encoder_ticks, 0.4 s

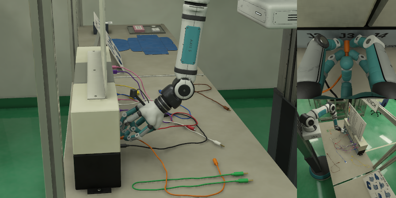R joints -32 79 91 -142 42 -43, 640 246 70, 77 -1 -64, -53 -58 -62, 23, tips 0 -25 147, 24 -8 146, 8 10 144, 13 -17 93, -11 -3 144. Torso joints 970. Base. Camera 746 1629 716, -12 -93 -35, -99 13 0
1680,2949,3088,432,2530,1556,23,0,-25,147,24,-8,146,8,10,144,13,-17,93,-11,-3,144,970,0,0,2048

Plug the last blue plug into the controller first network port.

1680,2950,3088,432,2531,1555,29,0,-25,147,24,-8,146,13,17,146,13,-17,94,-20,-6,146,970,0,0,2048
